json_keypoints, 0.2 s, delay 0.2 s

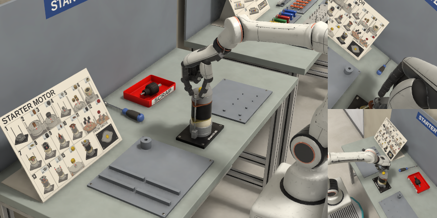R 504 -40 208, -1 -1 -100, 100 4 -1, 5, tips 21 47 177, 22 86 178, 9 61 105, -14 57 93, -30 55 85. Base. Camera -232 1410 1109, 44 -74 -51, -86 -52 0
{"arm": {"points": [504.8, -38.9, 327.6, 491.4, -40.8, 207.6, 516.8, -39.7, 207.5], "thumb": [20.8, 46.7, 177.1], "index": [22.3, 85.5, 177.7], "middle": [9.0, 61.4, 104.8], "ring": [-14.3, 56.6, 93.3], "little": [-30.2, 55.3, 84.6]}, "base": [0.0, 0.0, 0.000]}

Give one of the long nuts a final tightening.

{"arm": {"points": [505.4, -40.2, 326.7, 496.1, -44.9, 206.7, 513.9, -35.7, 206.7], "thumb": [20.8, 53.6, 177.1], "index": [22.2, 81.4, 178.4], "middle": [8.9, 61.5, 104.3], "ring": [-14.5, 56.7, 93.3], "little": [-30.4, 54.9, 84.8]}, "base": [0.1, -0.2, -0.001]}
